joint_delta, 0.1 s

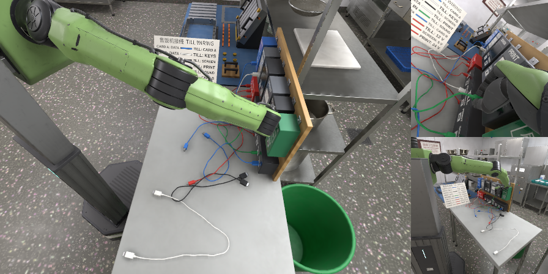R joints -42 88 56 46 72, 379 -644 1027, 23 0 -97, 92 33 21, 1, tips 15 36 124, 16 59 126, 7 46 62, -10 43 56. Torso joints 830. Base. Camera -178 -756 1628, 52 31 -79, 54 -84 2

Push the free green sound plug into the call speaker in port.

R499503502482501499t502509498i501492498r500500500 B500500500
